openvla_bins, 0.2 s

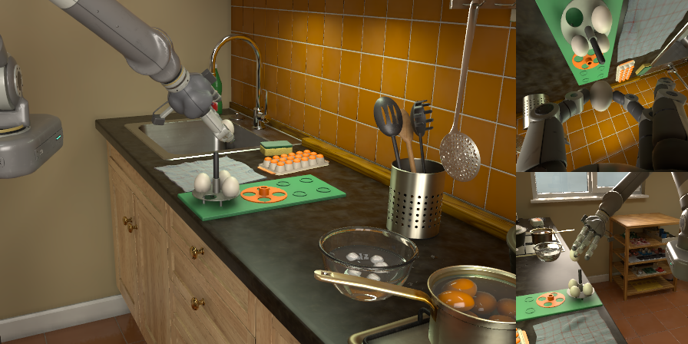R -85 -104 1349, 47 50 73, -41 -61 68, 37, tips 0 -33 176, 30 102 174, 0 28 178, -30 103 174. Base. Camera 514, 1 -95 -30

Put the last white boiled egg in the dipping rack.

116 137 125 112 81 88 37 128 128 128 128 128 128 128 128 128 128 128 128 128 128 128
